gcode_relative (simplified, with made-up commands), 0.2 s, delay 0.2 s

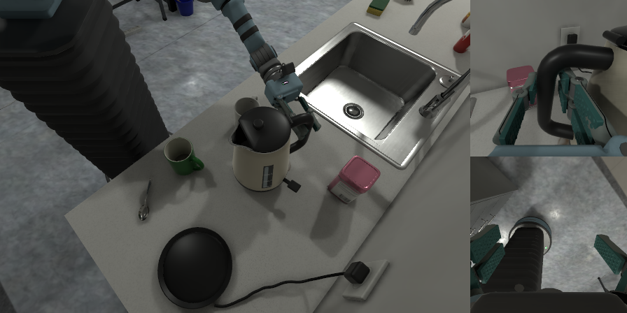R 553 -210 217, 0 0 -100, 0 -100 0, 120. L 343 740 177, 89 43 -12, 43 -90 -4, 28. Camera 681 564 658, -47 0 -88, 0 100 0

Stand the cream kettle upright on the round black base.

T2 G91 G1 X0.6 Y-0.1 Z0.7 A0.0 B0.0 C0.0 S0.0
